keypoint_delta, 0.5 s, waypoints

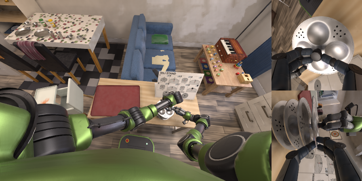R 350 880 295, -83 9 56, -7 -100 5, 0, tips 0 -7 144, 12 7 146, -12 7 146. L 271 864 307, 12 97 -21, -51 24 82, 17, tips 0 18 128, 12 -18 131, -12 -16 130. Base. Camera 1006, 0 87 49, 100 0 0

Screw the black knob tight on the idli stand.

R500499501501506499500497500t500520489i500483491m500484492 L507501500496495484469503506t500486493i500514492m500512493 B500500500
